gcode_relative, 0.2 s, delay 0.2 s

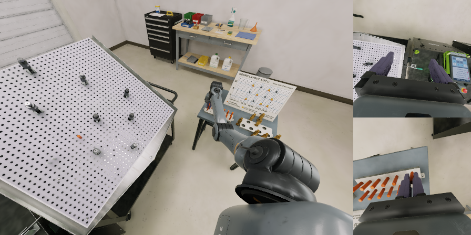R 307 -783 885, 3 0 -100, 100 1 3, 10. L 383 261 1338, 0 0 -100, 0 100 0, 94. Base. Head -60 52. Camera 198 -65 1611, 31 -53 -79, -86 -51 0

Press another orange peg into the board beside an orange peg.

T1 G91 G1 X39.9 Y30.7 Z26.4 A-0.8 B-2.9 C0.2 S0.4
